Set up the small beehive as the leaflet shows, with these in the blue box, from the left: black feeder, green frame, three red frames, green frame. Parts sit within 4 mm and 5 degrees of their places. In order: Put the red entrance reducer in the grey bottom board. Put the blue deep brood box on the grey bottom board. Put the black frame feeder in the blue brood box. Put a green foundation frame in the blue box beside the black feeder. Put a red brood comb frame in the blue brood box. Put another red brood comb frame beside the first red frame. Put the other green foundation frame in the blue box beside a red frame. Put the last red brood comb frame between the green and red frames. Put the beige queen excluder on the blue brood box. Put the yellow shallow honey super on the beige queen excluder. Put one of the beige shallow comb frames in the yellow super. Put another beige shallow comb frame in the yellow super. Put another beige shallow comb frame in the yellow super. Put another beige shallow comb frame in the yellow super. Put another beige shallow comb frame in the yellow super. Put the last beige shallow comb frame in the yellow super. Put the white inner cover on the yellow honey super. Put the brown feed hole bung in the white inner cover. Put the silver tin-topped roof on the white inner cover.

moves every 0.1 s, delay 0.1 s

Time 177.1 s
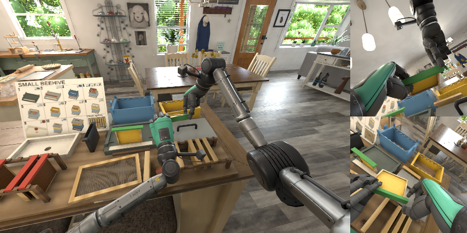C534 R514578376489593465465529589015t515525624i515568625m506543569r490541562l479539555e559568305 L489581367483536592514593466000t515460623i521446624m505446625r487446620l472447610e431594265 E492532

Rm500500502r500500502l500500503
Rr500500502
Rm500500502r500500502l500500502
Rm500500502r500500502l501500502
R500496501m500500502
R501489503m500500502r500499501
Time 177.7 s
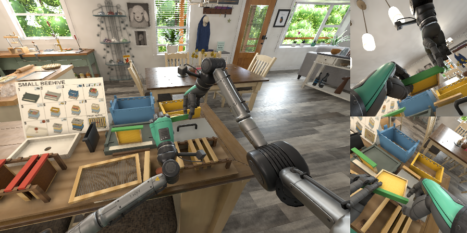C534 R514578376489593465465529589015t515526624i515568626m507543572r490541565l479539559e559568305 L490581367483536592514593466000t515460623i521446624m505446625r487446620l472447610e431594265 E492532

R502483506m500500502
R502479507 Lt503480491i499513495m500509495r501501500
R502480506
R502485505e502485505
